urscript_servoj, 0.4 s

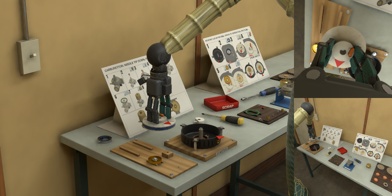R joints 126 17 42 103 -56 -54 -116, 721 -30 138, -1 0 -100, -8 -100 0, 54. Torso joints 655. Camera -315 1297 809, 60 -73 -34, -77 -63 -1
servoj([2.2069, 0.3028, 0.7285, 1.7986, -0.9810, -0.9347, -2.0321])
rq_move(133)
set_torso([0.655])

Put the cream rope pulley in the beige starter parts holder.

servoj([2.0966, 0.1840, 0.7629, 1.6086, -0.9557, -0.9490, -2.0562])
rq_move(155)
set_torso([0.654])
